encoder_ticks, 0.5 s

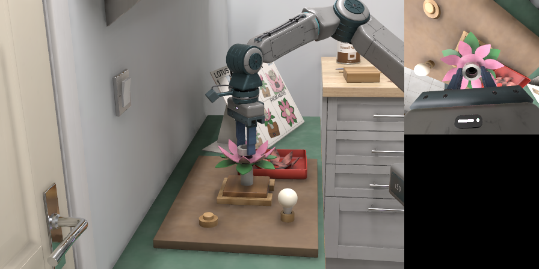R joints 55 53 77 96 -54 77 -165, 577 -72 152, 0 0 -100, 30 -95 0, 42. Torso joints 464. Camera 821 1275 634, -9 -95 -31, -99 11 -4
2670,2654,2929,3138,1439,2919,171,42,464

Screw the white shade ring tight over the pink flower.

2669,2658,2924,3142,1435,2913,173,35,464
